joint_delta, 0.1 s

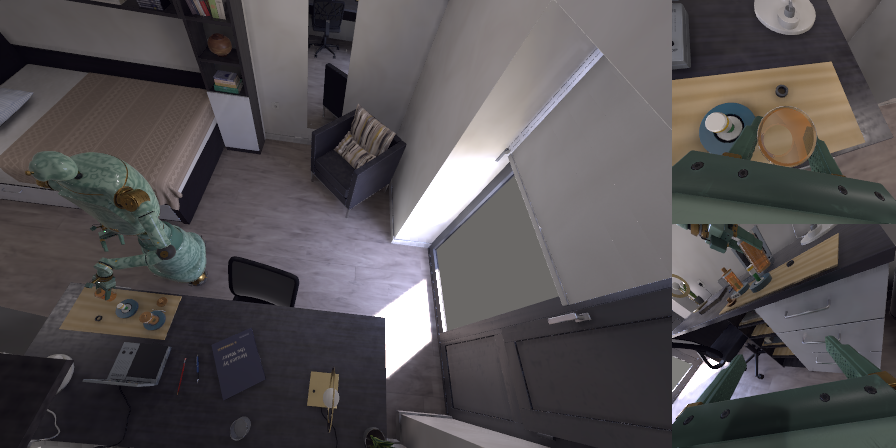R joints -44 16 -18 110 -67 19 -114, 197 -91 783, 70 61 -37, 52 -79 -31, 110. L joints 38 36 -60 111 41 -81 -108, 494 125 880, 60 -17 -78, -27 -96 1, 56. Torso joints 373. Base. Camera 596 1337 2445, -52 -3 -85, -24 97 11

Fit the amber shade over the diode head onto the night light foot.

L525554530529560488496490 B500500500
